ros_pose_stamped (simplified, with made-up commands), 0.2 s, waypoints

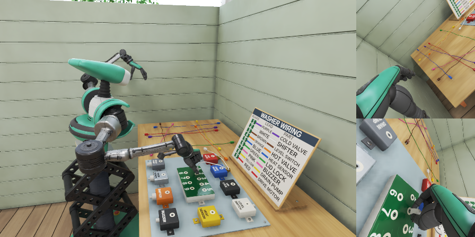R 330 -510 56, 34 -26 -90, 58 81 -1, 1, tips 10 35 124, 16 57 125, 7 45 62, -10 43 56, -22 42 51. L 413 389 380, 0 0 -100, -85 52 0, 96, tips 15 12 123, 21 -106 124, 4 -106 125, -13 -107 122, -28 -104 102. Base. Camera -182 -1181 594, 50 81 -32, 85 -53 0
right_pose: {position: {x: 0.3304, y: -0.5099, z: 0.0560}, orientation: {x: 0.298, y: 0.929, z: -0.074, w: 0.206}}
right_gripper: {position: 0.0013}
right_thumb: {thumb_x: 0.0097, thumb_y: 0.0349, thumb_z: 0.1235}
right_index: {index_x: 0.0159, index_y: 0.0572, index_z: 0.1251}
right_middle: {middle_x: 0.0069, middle_y: 0.0452, middle_z: 0.0624}
right_ring: {ring_x: -0.0100, ring_y: 0.0431, ring_z: 0.0558}
right_little: {little_x: -0.0219, little_y: 0.0421, little_z: 0.0513}
left_pose: {position: {x: 0.4130, y: 0.3892, z: 0.3801}, orientation: {x: 0.490, y: -0.872, z: 0.000, w: 0.000}}
left_gripper: {position: 0.0960}
left_thumb: {thumb_x: 0.0150, thumb_y: 0.0120, thumb_z: 0.1231}
left_index: {index_x: 0.0211, index_y: -0.1057, index_z: 0.1242}
left_middle: {middle_x: 0.0040, middle_y: -0.1062, middle_z: 0.1253}
left_ring: {ring_x: -0.0125, ring_y: -0.1069, ring_z: 0.1216}
left_little: {little_x: -0.0281, little_y: -0.1044, little_z: 0.1022}
base: {forward: 0.0000, left: 0.0000, turn_left: 0.000}

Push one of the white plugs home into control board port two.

right_pose: {position: {x: 0.3338, y: -0.5121, z: 0.0580}, orientation: {x: 0.305, y: 0.942, z: -0.045, w: 0.129}}
right_gripper: {position: 0.0007}
right_thumb: {thumb_x: 0.0109, thumb_y: 0.0379, thumb_z: 0.1225}
right_index: {index_x: 0.0162, index_y: 0.0538, index_z: 0.1241}
right_middle: {middle_x: 0.0066, middle_y: 0.0443, middle_z: 0.0642}
right_ring: {ring_x: -0.0100, ring_y: 0.0432, ring_z: 0.0554}
right_little: {little_x: -0.0216, little_y: 0.0421, little_z: 0.0514}
left_pose: {position: {x: 0.4134, y: 0.3876, z: 0.3792}, orientation: {x: 0.492, y: -0.871, z: -0.003, w: 0.000}}
base: {forward: -0.0001, left: 0.0000, turn_left: 0.000}
